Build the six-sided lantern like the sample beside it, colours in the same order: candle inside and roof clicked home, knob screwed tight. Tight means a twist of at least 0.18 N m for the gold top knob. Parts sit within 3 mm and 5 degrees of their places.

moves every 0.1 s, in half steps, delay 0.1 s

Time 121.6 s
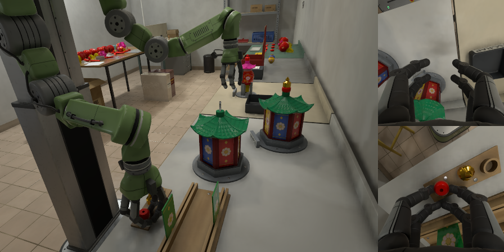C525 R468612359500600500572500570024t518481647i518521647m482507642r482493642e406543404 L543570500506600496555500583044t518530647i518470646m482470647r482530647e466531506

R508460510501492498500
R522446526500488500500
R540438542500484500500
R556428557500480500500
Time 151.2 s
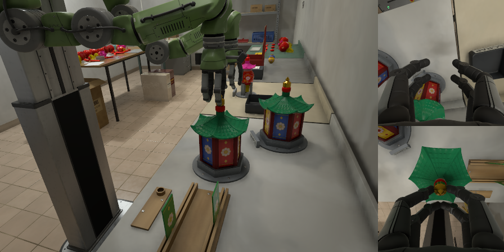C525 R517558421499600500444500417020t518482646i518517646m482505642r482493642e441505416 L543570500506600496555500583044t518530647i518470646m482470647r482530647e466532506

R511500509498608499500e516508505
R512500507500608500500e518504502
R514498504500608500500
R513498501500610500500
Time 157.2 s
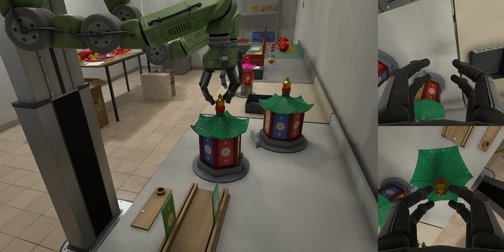C525 R520558423500600500405500470030t518477647i518523647m482523647r482477647e443506417 L544570500506600496555500583044t518530647i518470646m482470647r482530647e467533506

R483500489500392500500
R487500487500390500500
R489498484500392500500
R493498481500392500500
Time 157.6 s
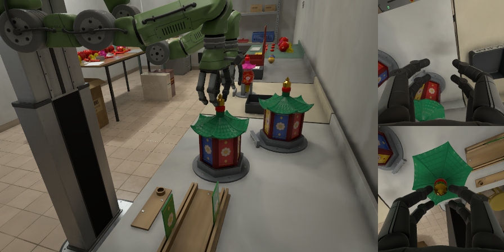C525 R517558420500600500456499410030t518477647i518523647m482523647r482477647e440503416 L544570500506600496555500583044t518530647i518470646m482470647r482530647e467533506

R496498483500392500500
R499498483500392500500
R502498482500392500500
R502498485500398500500
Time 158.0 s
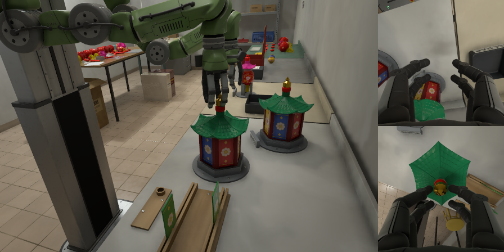C525 R517558416500600499543499410030t518477647i518523647m482523647r482477647e440499415 L544570500506600496555500583044t518530647i518470646m482470647r482530647e467533506

R501500491500436500500
R499498497500476500500
hold
hold
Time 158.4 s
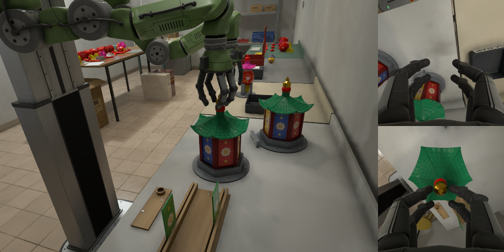C525 R518558415500600499568500426030t518477647i518523647m482523647r482477647e440498414 L544570500506600496555500583044t518530647i518470646m482470647r482530647e467533506

Rt500503500i500497500m500497500r500503500e503488499
Rt500505500i500495500m500494500r500505500
hold
Rt500502500i500495500m500494500r500505500
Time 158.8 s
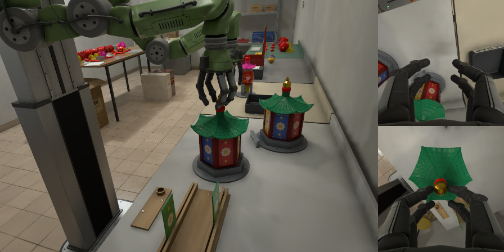C525 R518558415500600499567500426024t518480647i518520647m482520647r482480647e440496414 L544570500506600496555500583044t518530647i518470646m482470647r482530647e466532506

Rt500503499i500496499m500496499r500503499
R497498501500508500500t500507497i500490496m500491496r500509496
R494498506500546500500t500511496i500484494m500487494r500513495e502520501
R491498511500586500500t500511496i500484494m500488495r500512495
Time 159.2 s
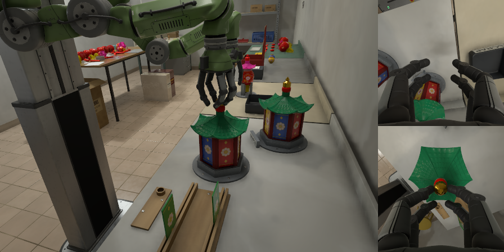C525 R518558416500600499562500422021t518481646i518518646m482512645r482487644e440498415 L544570500506600496555500583044t518530647i518470646m482470647r482530647e467533506

R491498514500604500500t501512496i500483494m500491497r500509497
R495498516500608500500
R499498516501610498500
R502500515500610500500t500512496
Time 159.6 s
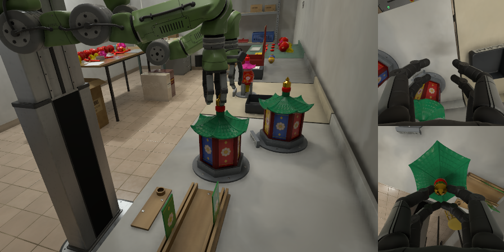C525 R517558419499600500491500400020t518482646i518518646m482506643r482493643e440503416 L544570500506600496555500583044t518530647i518470646m482470647r482530647e467533506

R505500515500608500500
R507500511500608500500
R509498508500608500500e516504505
R512498507500608500500
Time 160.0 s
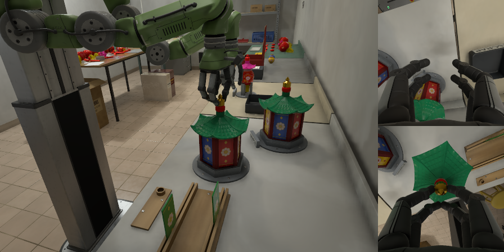C525 R518558422499600500422500438020t518482646i518518647m482506643r482493643e442506417 L544570500506600496555500583044t518530647i518470646m482470647r482530647e467533506

R514500504500610500500
R513500501500610500500
R514498497498608499500
R513498494498608499500
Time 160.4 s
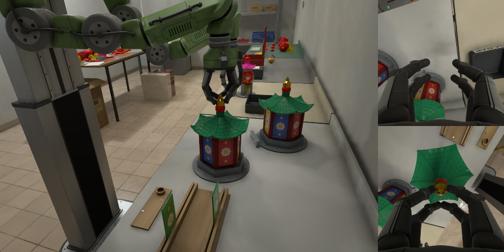C525 R522558423499600500401499514020t518482646i518518647m482506643r482493643e446508417 L544570500506600496555500583044t518530647i518470646m482470647r482530647e467533506

R513498491500608500500
R510498488500608500500
R507500485500608500500
R503500483500608500500
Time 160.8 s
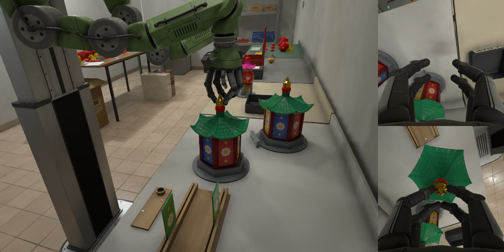C525 R525558421500600500441500581020t518482646i518518647m482506643r482493643e449510416 L544570500506600496555500583044t518530647i518470646m482470647r482530647e467533506

R502498482500610500500
R499498483498610499500
R495498482498608499500
R492500483500608500500
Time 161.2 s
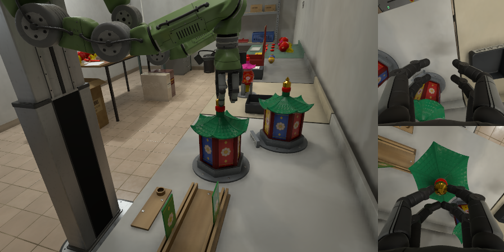C525 R525558417500600500528500596020t518482646i518518647m482506643r482493643e450513415 L544570500506600496555500583044t518530647i518470646m482470647r482530647e467533506

R489500484501608498500
R487498487500608500500
R483498489500608500500
R484500492500608500500
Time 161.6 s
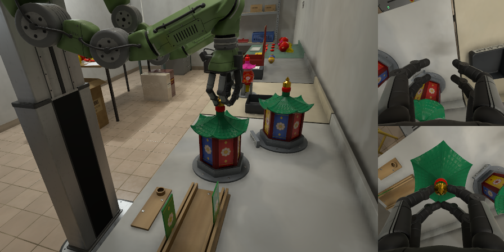C525 R523558414500600500588500547020t518482646i518518647m482506643r482493643e449517414 L544570500506600496555500583044t518530647i518470646m482470647r482530647e467533506

R482500495500610500500
R479498499500610500500
R480500502500608500500
R482500505500608500500
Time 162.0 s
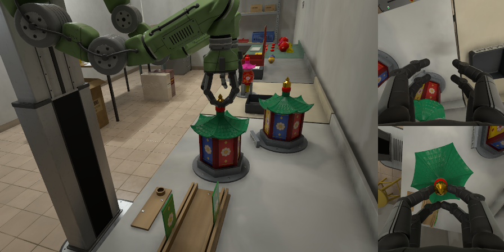C525 R520558414500600500598500478020t518482646i518518647m482506643r482493643e446521414 L544570500506600496555500583044t518530647i518470646m482470647r482530647e467533506

R485500509500608500500
R486500510500600500500
R491498506500564500500
hold
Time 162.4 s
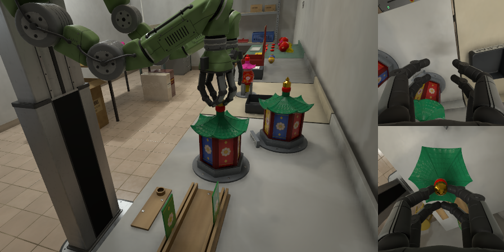C525 R517558416500600500554499416020t518482646i518518647m482506643r482493643e445524415 L543570500506600496555500583044t518530647i518470646m482470647r482530647e467533506

R498498499500504500500
hold
hold
Rt500509497i500487495m500497498r500504498
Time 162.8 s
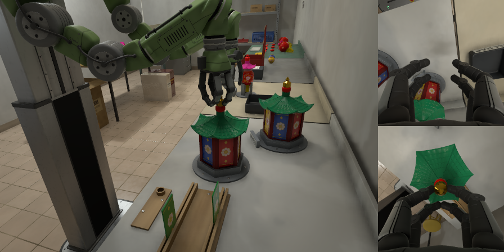C525 R517558416500600500553499415021t518481647i518518647m482506643r482493643e445524415 L544570500506600496555500583044t518530647i518470646m482470647r482530647e467533506

Rt500503499i500495499m500499500r500501500
Rt500499500i500501500m500501500r500499500
Rt500499500m500501500
Rt500499500i500502500m500502500r500498500
R498500499500492500500t500498500i500502500m500503500r500497500
R502500494500454500500t500496500i500505500m500508501r500492501
R505498489500416500500t500496500i500504500m500511503r500489503e505480496 Le503500499
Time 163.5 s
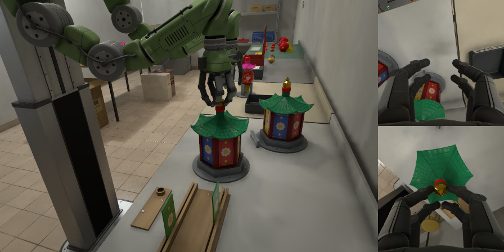C525 R518559416500600500565499424028t518478647i518521647m482510643r482489643e445524414 L544570500506600496555500583044t518530647i518470646m482470647r482530647e467533506

R509498489500396500500t500499500i500502500m500511503r500490503
R511498490500392500500m500508502r500492502
R513498494500392500500m500505501
R513498499500392500500m500503501r500497501
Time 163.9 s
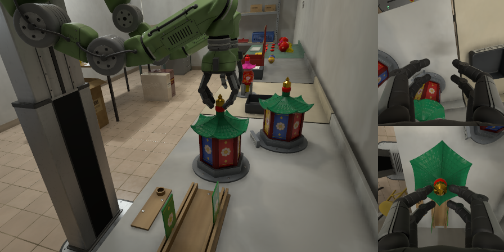C525 R521559414500600500600500492031t518477647i518524647m482521646r482479646e447519414 L544570500506600496555500583044t518530647i518470646m482470647r482530647e467534506

R513498501501392498500
R513498506501392498500
R511498509500392500500m500501500
R508498510500392500500
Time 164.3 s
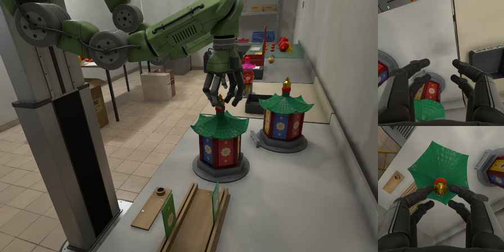C525 R525558415500600500568500573031t518477647i518524647m482523647r482477647e449515414 L544570500506600496555500583044t518530647i518470646m482470647r482530647e467534506

R506498513500392500500
R503498514501392498500
R499498516501392498500
R497498517500392500500
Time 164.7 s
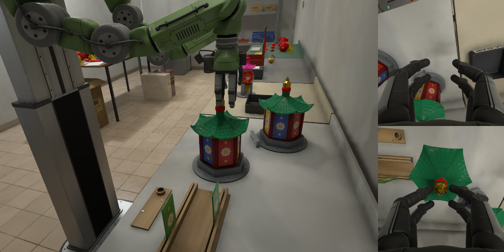C525 R526558419500600500494500600031t518477647i518524647m482523647r482477647e450513415 L544570500506600496555500583044t518530647i518470646m482470647r482530647e467534506

R493498515500392500500
R491498514500392500500
R488498511500390500500
R485498509501390498500
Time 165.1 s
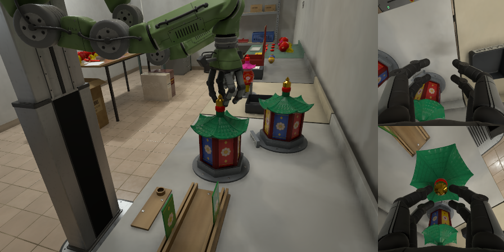C525 R524558422500600500423500564031t518477647i518524647m482523647r482477647e449510417 L544570500506600496555500583044t518530647i518470646m482470647r482530647e467534506

R483498508501392498500e485484502 Le503500499
R481500504500392500500
R480498502500392500500
R479498499500392500500
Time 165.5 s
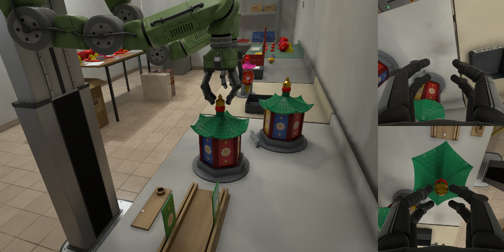C525 R521558423500600500400500499031t518477647i518524647m482523647r482477647e445507417 L544570501506600496555500583044t518530647i518470646m482470647r482530647e467534506

R482498495500392500500
R482500491500392500500
R484500488500392500500
R487498487500392500500
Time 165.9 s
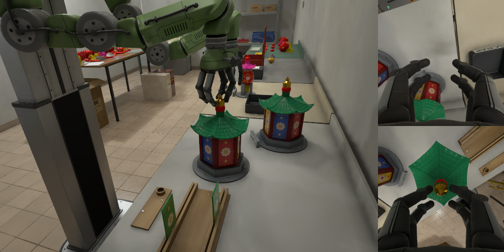C525 R518559421500600500439499421031t518477647i518524647m482523647r482477647e441505417 L544570500506600496555500583044t518530647i518470646m482470647r482530647e467534506

R489498484500392500500
R492498483500392500500
R495500482500390500500
R499498483500390500500
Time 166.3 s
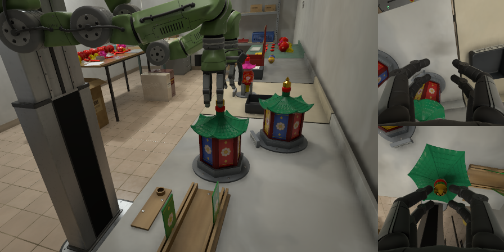C525 R517558418500600499515499401031t518477647i518524647m482523647r482477647e439501415 L544570500506600496555500583044t518530647i518470646m482470647r482530647e467534506

R501498484500392500500
R504498486500400500500e509474494
R502500489500436500500e508476495 Le500496500
hold
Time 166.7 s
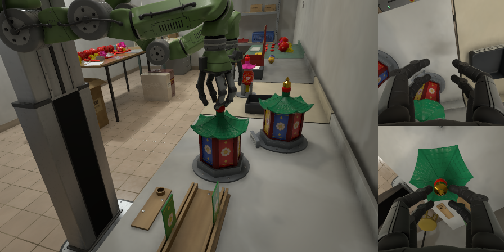C525 R518558415500600499566499425031t518477647i518524647m482523647r482477647e440497414 L544570500506600496555500583044t518530647i518470646m482470647r482530647e467533506

hold
R497496501
hold
hold
Rt500506500i500494500m500495500r500505500
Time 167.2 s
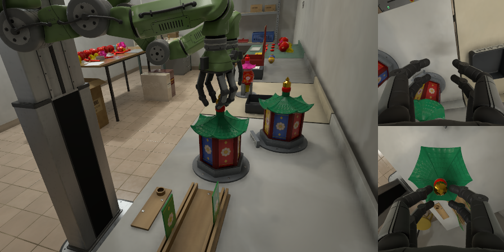C525 R518558415500600499567499426031t518477647i518523647m482523647r482477647e440496414 L544570500506600496555500583044t518530647i518470646m482470647r482530647e467533506

R496496500
Rt500506500i500494500m500495500r500505500
Rt500500499i500499500m500495500r500505500
Rt500506498i500492497m500495498r500506498
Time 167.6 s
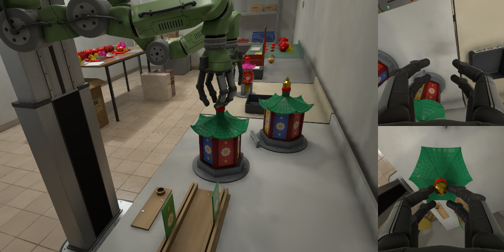C525 R518558415500600499567499426024t518481647i518520648m482518647r482483647e440496414 L544570500506600496555500583044t518530647i518470646m482470647r482530647e467533506

R497498501500508500500t500510496i500486495m500490496r500511496
R494498506500546500500t500514495i500481492m500486494r500514493e502520501
R491498511500586500500i500482493m500489495r500511495e501530503 Le504500500
R491498514500604500500t501513495i500481493m500493497r500507497
